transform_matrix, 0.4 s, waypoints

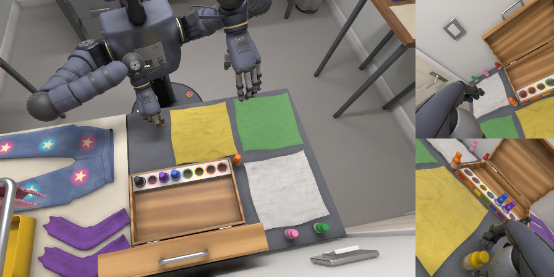R 403 -57 71, 0 0 -100, 100 -1 0, 39, tips 15 20 124, 24 74 125, 6 74 125, -10 40 66, -22 39 60. L 541 189 334, 0 0 -100, -100 0 0, 96, tips 15 12 123, 21 -106 124, 4 -106 125, -13 -107 122, -28 -104 102. Base. Camera 907 -32 863, -39 14 -91, 37 93 -1
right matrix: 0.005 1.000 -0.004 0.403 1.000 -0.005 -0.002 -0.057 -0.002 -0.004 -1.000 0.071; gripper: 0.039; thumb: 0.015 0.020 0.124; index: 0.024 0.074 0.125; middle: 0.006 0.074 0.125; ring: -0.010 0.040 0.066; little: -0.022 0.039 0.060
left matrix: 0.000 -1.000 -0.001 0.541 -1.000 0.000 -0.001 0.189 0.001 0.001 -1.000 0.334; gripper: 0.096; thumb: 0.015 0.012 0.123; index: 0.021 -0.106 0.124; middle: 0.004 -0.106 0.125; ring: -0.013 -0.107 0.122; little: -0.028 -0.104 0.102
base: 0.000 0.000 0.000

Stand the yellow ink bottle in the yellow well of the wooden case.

right gripper: 0.027; thumb: 0.015 0.025 0.124; index: 0.024 0.066 0.125; middle: 0.006 0.067 0.125; ring: -0.010 0.040 0.065; little: -0.021 0.039 0.060
left matrix: 0.000 -1.000 0.000 0.540 -1.000 0.000 -0.001 0.189 0.001 0.000 -1.000 0.334
